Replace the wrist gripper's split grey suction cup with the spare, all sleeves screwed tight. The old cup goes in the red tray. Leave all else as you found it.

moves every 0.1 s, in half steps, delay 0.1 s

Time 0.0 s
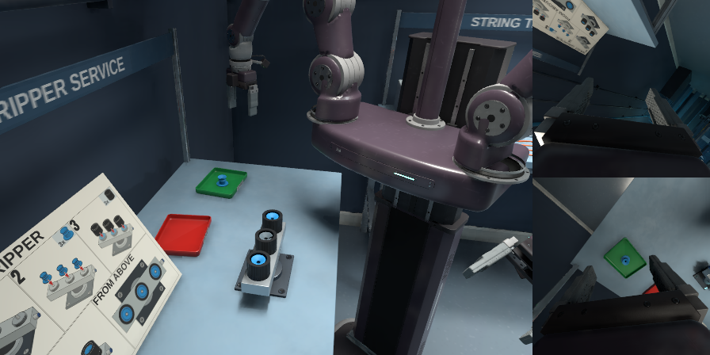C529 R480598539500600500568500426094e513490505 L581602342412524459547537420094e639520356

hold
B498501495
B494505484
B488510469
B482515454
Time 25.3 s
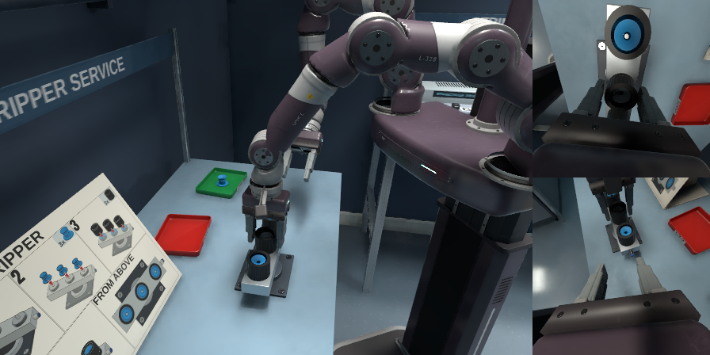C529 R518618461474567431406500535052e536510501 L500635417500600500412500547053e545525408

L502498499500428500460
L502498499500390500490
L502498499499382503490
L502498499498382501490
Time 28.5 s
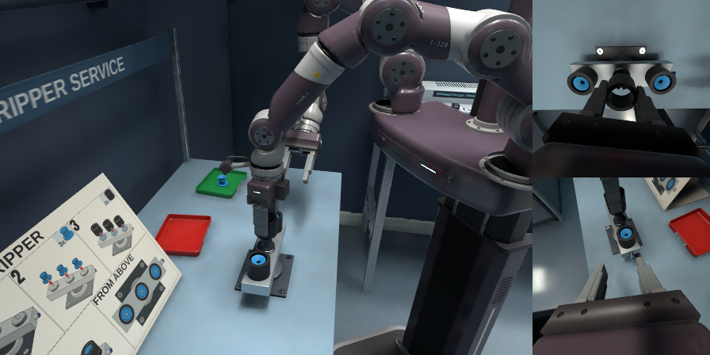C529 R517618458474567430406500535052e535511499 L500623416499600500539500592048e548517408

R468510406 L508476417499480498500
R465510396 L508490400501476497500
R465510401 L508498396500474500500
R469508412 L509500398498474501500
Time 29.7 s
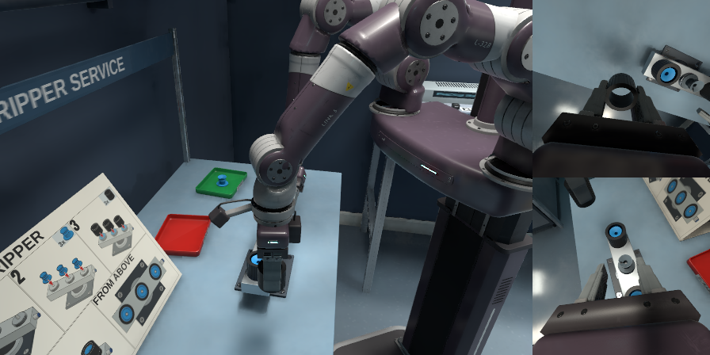C529 R503623421474567431406500535052e532517467 L503619373500600501502499600048e551513383

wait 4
L501498502
hold
hold
hold
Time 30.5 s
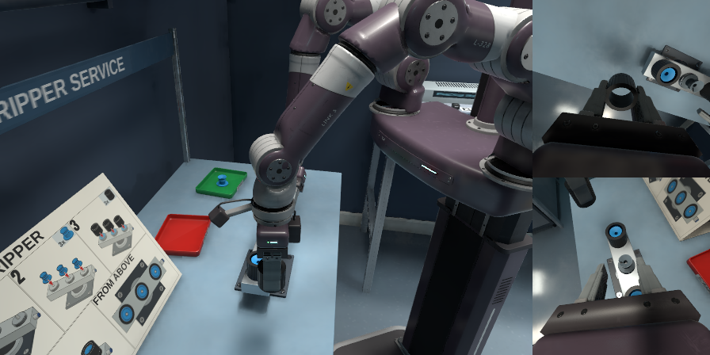C529 R503623421474567431406500535052e532517467 L503619373500600501502499600048e551513383

R494510494
R488522486501502502500
R485528481
R486532478
R490530478500500500500
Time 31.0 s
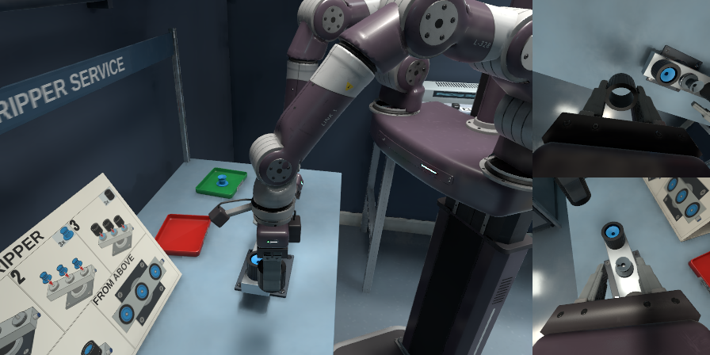C529 R500628418473567431407500536052e530523463 L503619373500600500502500600048e551513383

R492524481500500500490
R496514488
R500506496
hold
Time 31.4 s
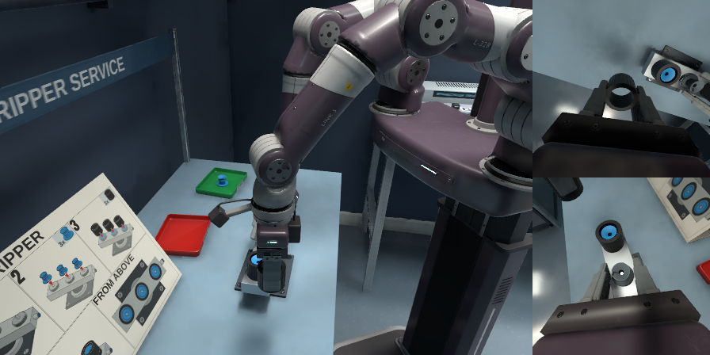C529 R498633414474567431407500536042e528527461 L503619373500600501502499600048e551513383

R502500499
hold
hold
hold
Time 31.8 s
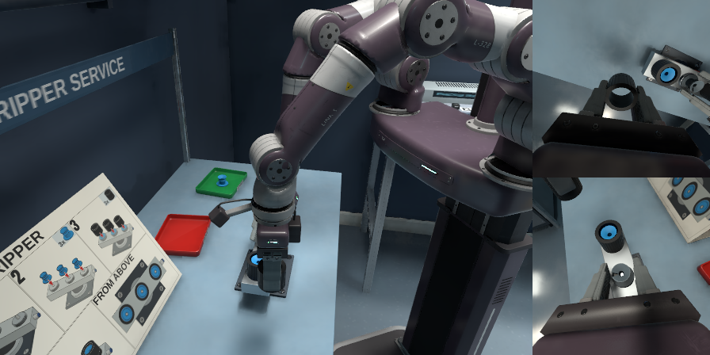C529 R498634414473567431407500536042e528528460 L503619373500600501502499600048e551513383

hold
hold
R502498504
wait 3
R503498501500500500460
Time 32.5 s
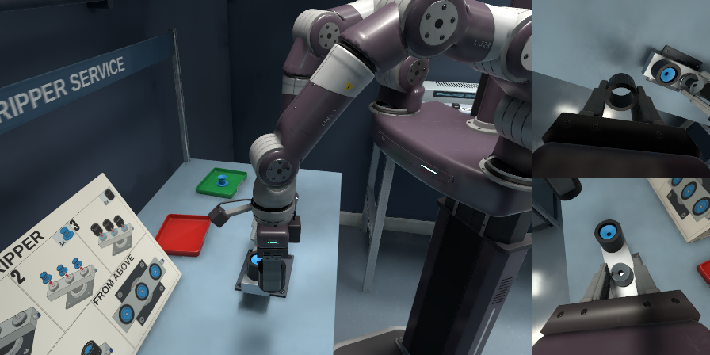C529 R498634414473567431407500536042e528528461 L503619373500600501502499600048e551513383

R503498501500500500460
R503498501500500500466
hold
hold
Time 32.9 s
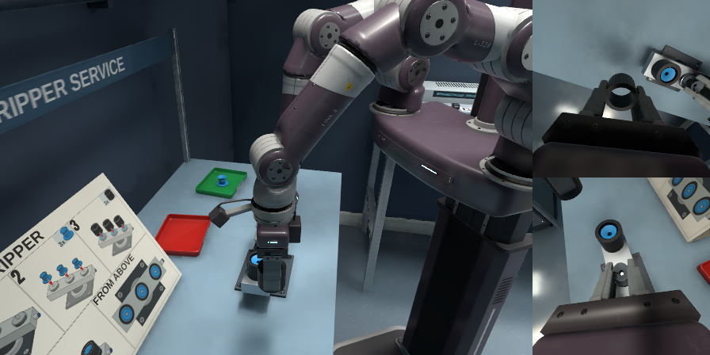C529 R498634414474567431407500536024e528527461 L503619373500600501502499600048e551513383

hold
R500488500
R500476500
R501464502
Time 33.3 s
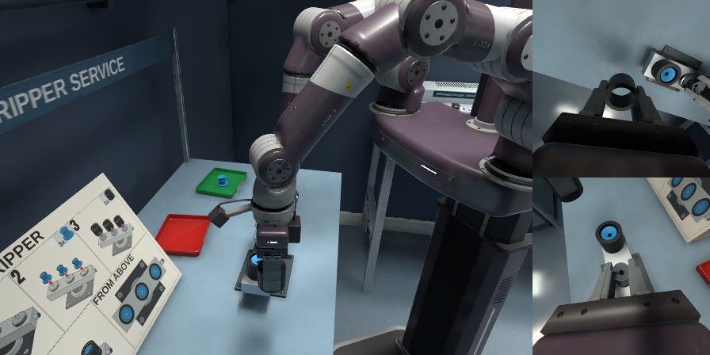C529 R498631414474568431407500536027e529525461 L503619373500600501502499600048e551513383

R499456503
R485458510498504501500
R464468522498508501500
R440494536498512501500
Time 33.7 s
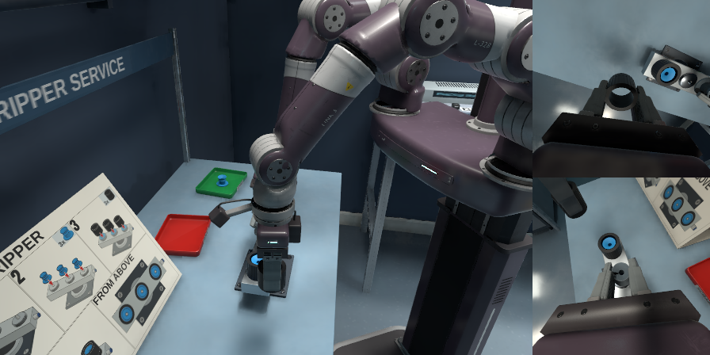C529 R494623416471567431408500539028e530519464 L503619373500600501502499600048e551513383

R420518550498518501500
R413530553497520504500
R411532554497522504500
R412530556497522504500
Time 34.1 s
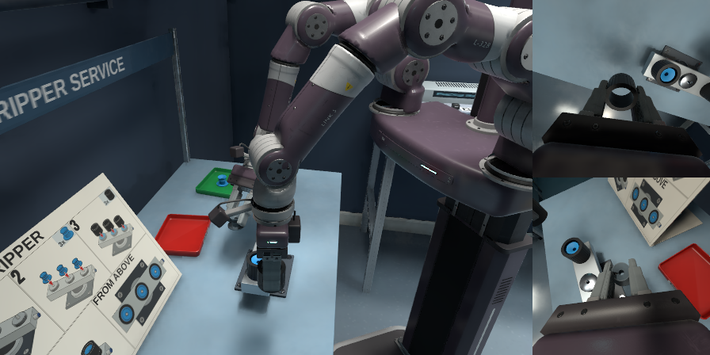C529 R475629427461565434414500551028e522527471 L503619373500600501502499600048e551513383

R412530556497522504500
R414528555497522504500
R412530556499522503500
R412530556499522503500
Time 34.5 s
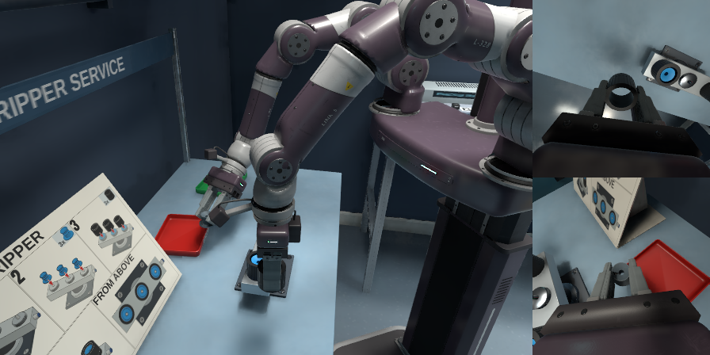C529 R456636440451563440423500563028e516538478 L503619373500600501502499600048e551512383

R416530554497520504500
R432532543497516504500
R457534530499512503500
R481530515501508502500
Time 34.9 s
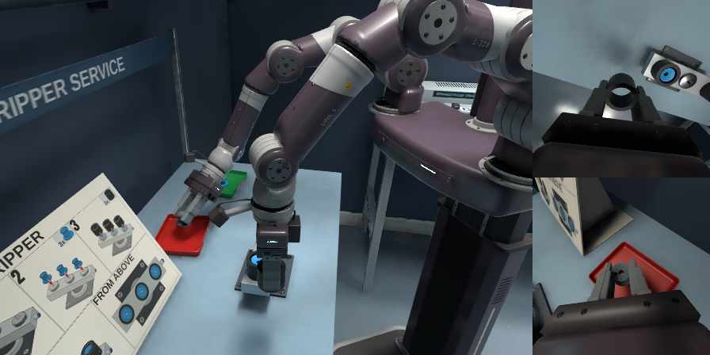C529 R441642449444561444430501571028e512547482 L503619373500600500502500600048e551512383

R497524504
R504514498
hold
hold
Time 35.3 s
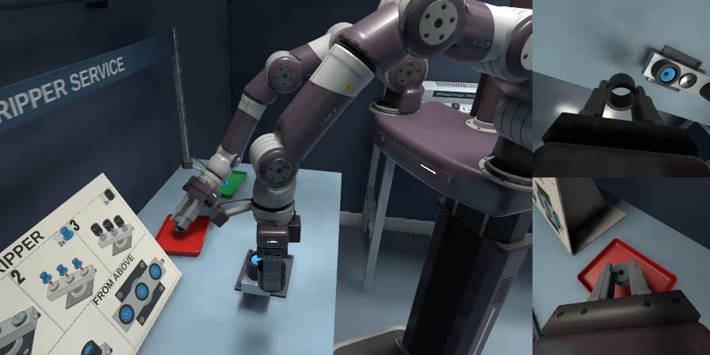C529 R440647450443561446431500573028e511553483 L503619373500600501502499600048e551512383

hold
R502510499
R502522499
R503524501
R503520501
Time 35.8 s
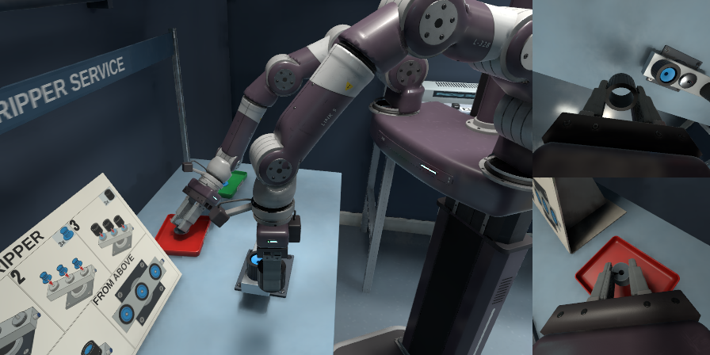C529 R440650450443562446431500572028e511558483 L503619373500600501502499600048e551513383

R501514502
R503508501500500500516
hold
hold
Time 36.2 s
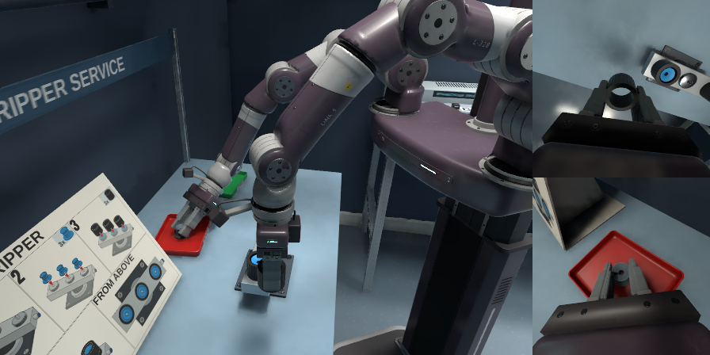C529 R440654450443561446431500572044e511560483 L503619373500600501502499600048e551512383

R502498499
hold
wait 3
R502484499
R503470501
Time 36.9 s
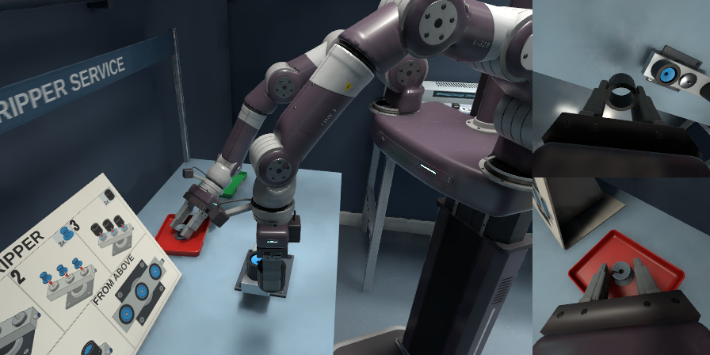C529 R440653450443562446431500573044e511559483 L503619373500600501502499600048e551513383

R504456503
R506448508500502500500
R516458539500508500500
R527472572502514499508
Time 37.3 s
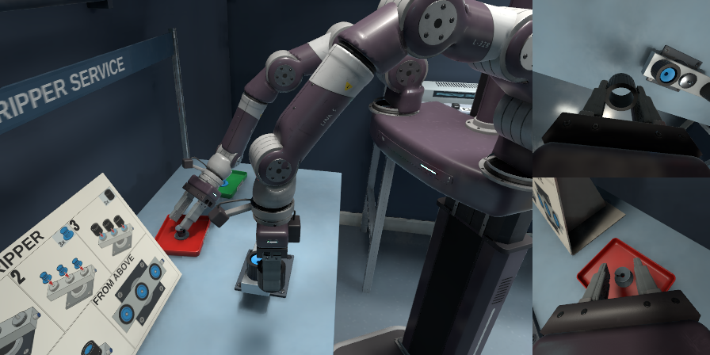C529 R440644452442561447432500574044e512549485 L503619373500600501502499600048e551513383

R534486589501518497500
R536498592501518497500 L503498501498500501500
R534502593501518497500
R534502593503520496500
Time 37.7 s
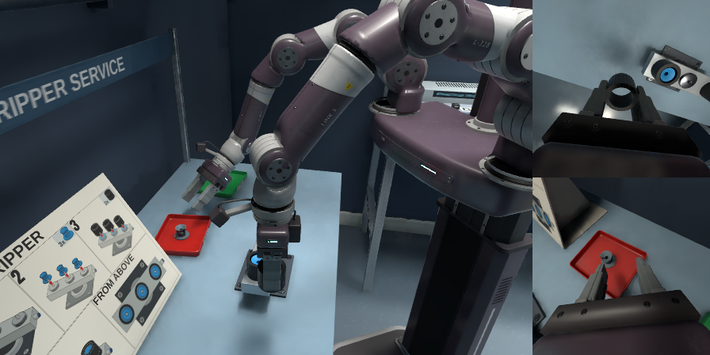C529 R447642469437562454441500581052e515544493 L503619373500600500502500600048e551513383

R535500595503520496500 L502498499
R537500596501518497500
R536502594501518497500
R536502594503520496500
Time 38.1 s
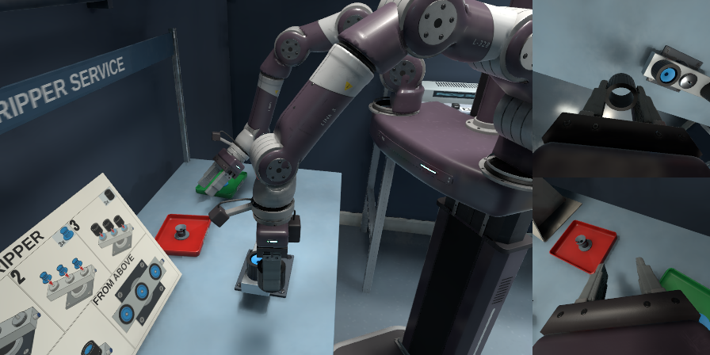C529 R455642492432564465455501589052e520541507 L503619373500600500502500600048e551513383

R536502594503520496500
R535500595504520498500
R530500582502518499500
R527500567501514497500
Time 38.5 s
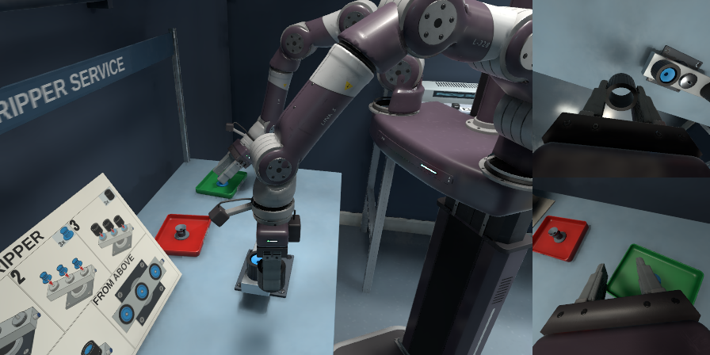C529 R462643513429566476469500595052e526540517 L503619373500600500502500600048e551513383

R520500550501510497500
R513498534502508499500
R510498519
R507498510502502499500
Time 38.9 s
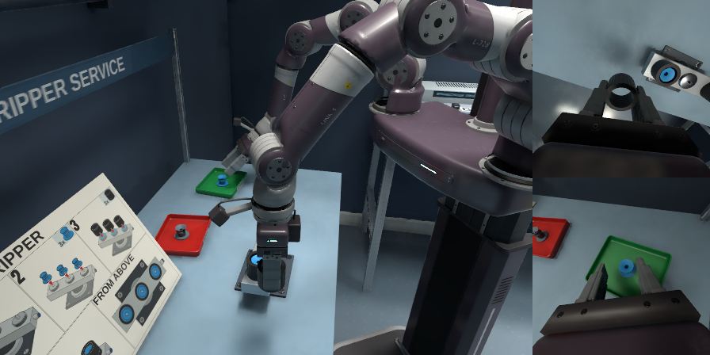C529 R466643522428567481475500597052e528539521 L503619373500600500502500600048e551513383

hold
hold
hold
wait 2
R503498496
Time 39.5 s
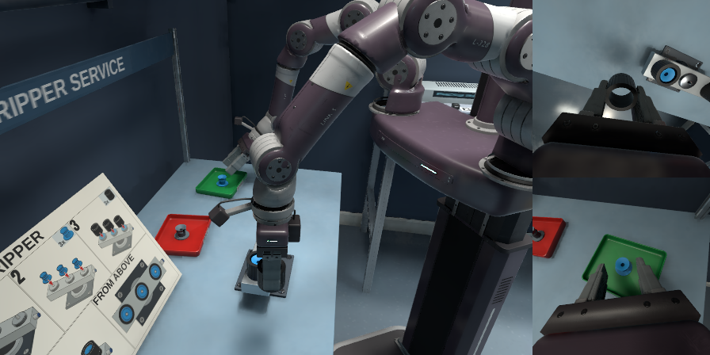C529 R466643524428567482476500597052e528539522 L503619373500600500502500600048e551513383

hold
hold
hold
R496508497e488510502
R488520495500502500500
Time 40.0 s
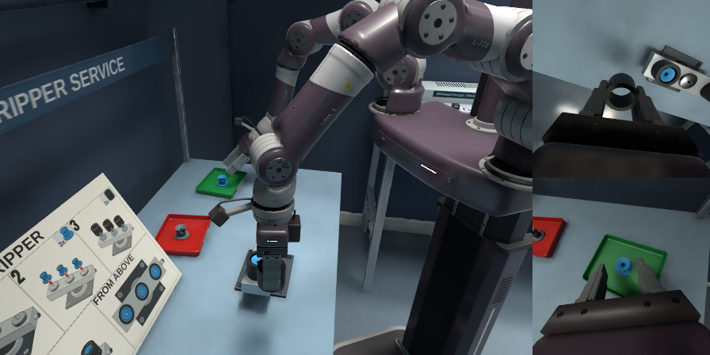C529 R466643523428567482476500597052e527540522 L503619373500600500502500600048e551512383

R481528494
R478532493
R483528493
R486522496501500502485
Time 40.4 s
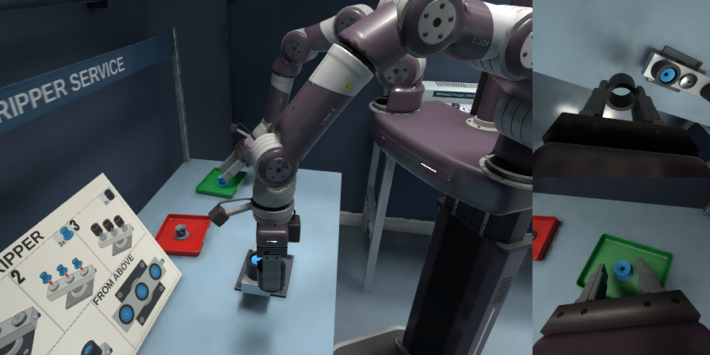C529 R462651522428567483477500597052e524547521 L503619373500600500502500600048e551512383

R491514496
R496506497
hold
R502498499
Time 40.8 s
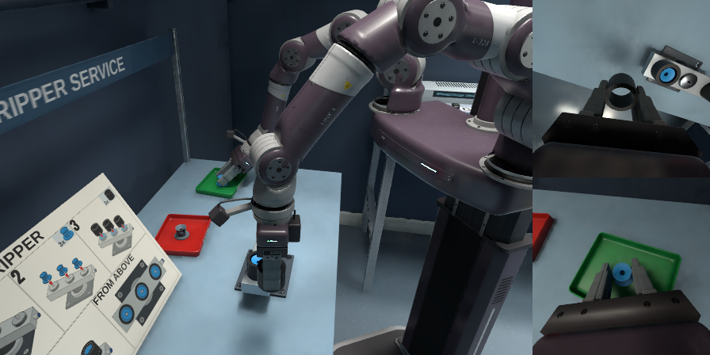C529 R459654522428567483476500597037e523550520 L503619373500600500502500600048e551512383

hold
hold
R502496499500500500497
R502496499500500500496
hold
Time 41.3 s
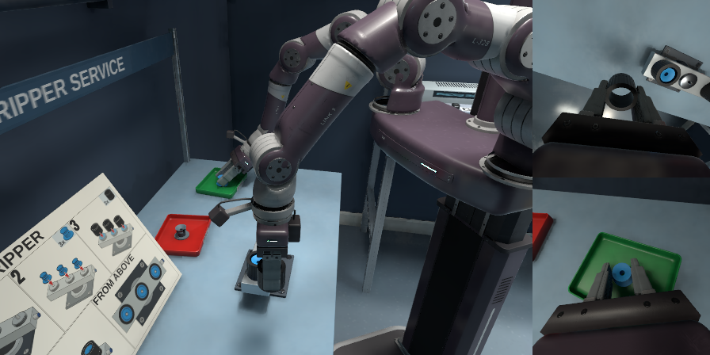C529 R459654522428567483476500597033e523550520 L503619373500600500502500600048e551512383

R504498498500500500497
hold
hold
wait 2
R502486499500500500497
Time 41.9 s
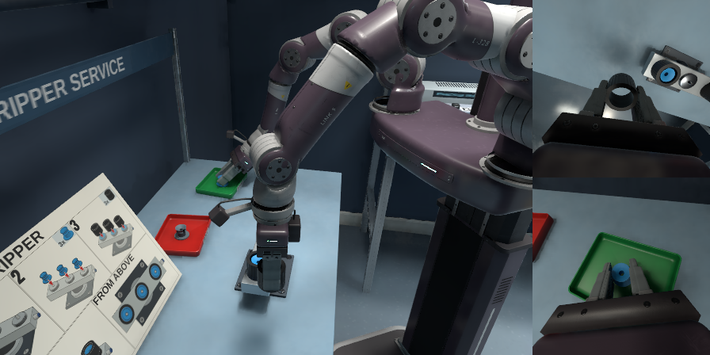C529 R460654522428567483476500597030e523550520 L503619373500600500502500600048e551512383

R503474496500500500496
R505456488500498500500
R510442476500494500500
R518438452498488501500
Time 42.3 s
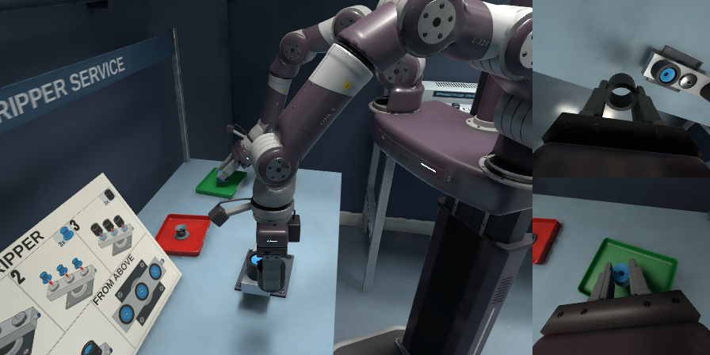C529 R460645519428567481475500597027e524542519 L503619373500600500502500600048e551512383

R526442430498482501496
R531452413500476500509
R536462402500474500497
R538468396498472501496
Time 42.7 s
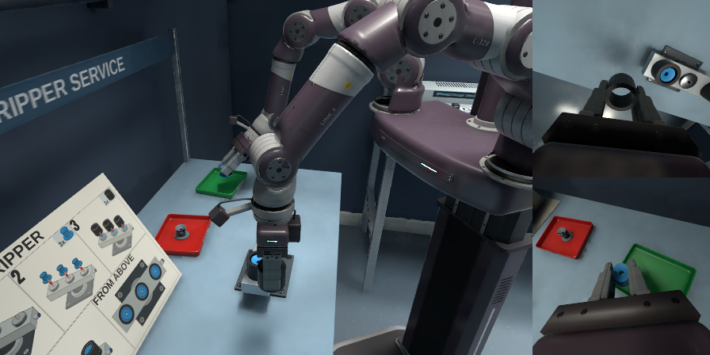C529 R466635502432567471461499592026e525530511 L503619373500600500502500600048e551512383

R538468396498472501509
R538470398498472501500
R540472397498472501497
R540472397499472498500
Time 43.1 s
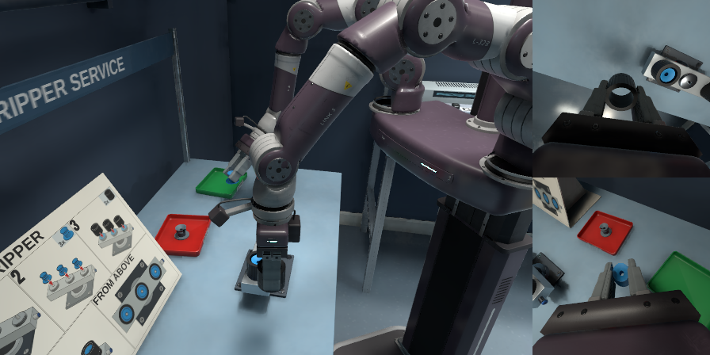C529 R474629479439567458443499582026e527523500 L503619373500600500502500600048e551512383

R540474397499472498500
R541476394498472501496
R542480396498472501509
R541482399497470499500
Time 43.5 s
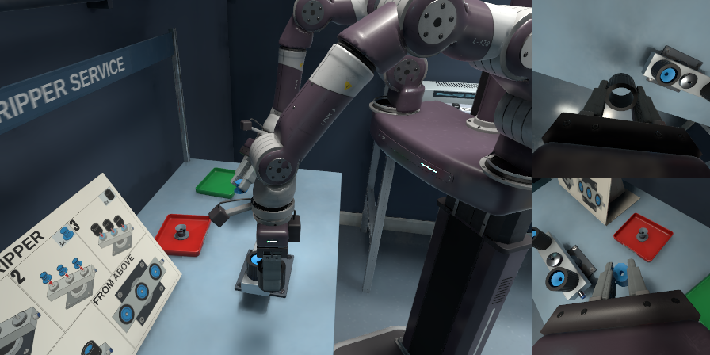C529 R482624457448567447428499569024e528518487 L503619373500600500502500600048e551512383

R543482398497470499500
R541484399500472500500
R542486396500472500500
R542486396498472501496
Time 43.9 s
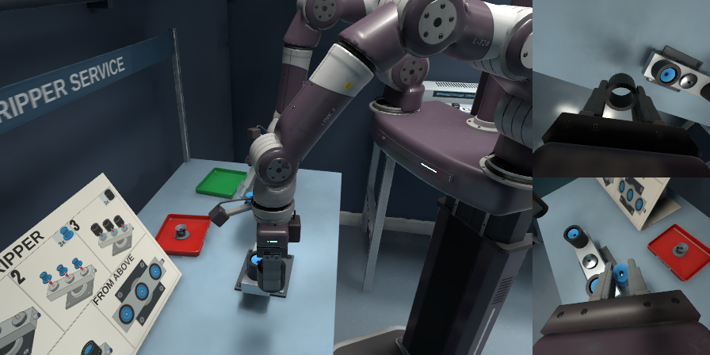C529 R491621434461567437415500553025e531515474 L503619373500600500502500600048e551512383

R542490400497472499509
R535504418497476499500
R526518438498482501500
R518528466500490500500
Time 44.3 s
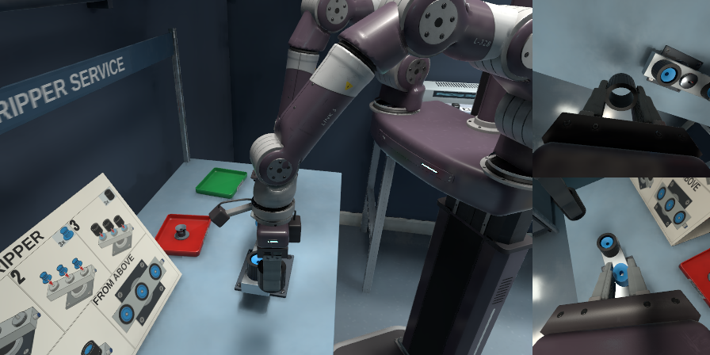C529 R497621417471567431408500539025e533516466 L503619373500600500502500600048e551512383

R510532485
R504524495500498500509
R503512501
R501508502500500500509
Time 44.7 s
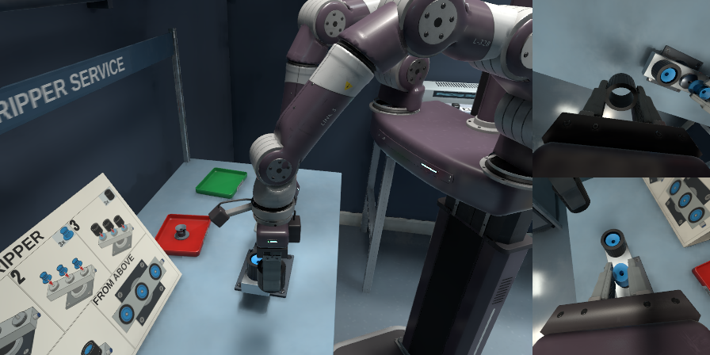C529 R498628414474567431406500535025e531522462 L503619373500600500502500600048e551512383

R503508501
R503506501498500501509
hold
hold
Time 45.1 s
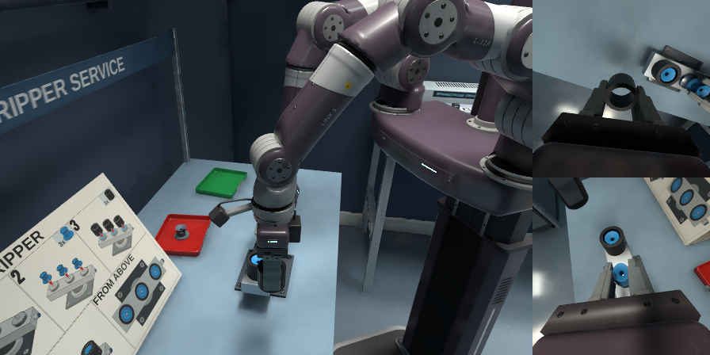C529 R498629414474567430407500535026e530524462 L503619373500600500502500600048e551512383

R503500501500500500509
hold
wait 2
R500498500500500500509
R500500500
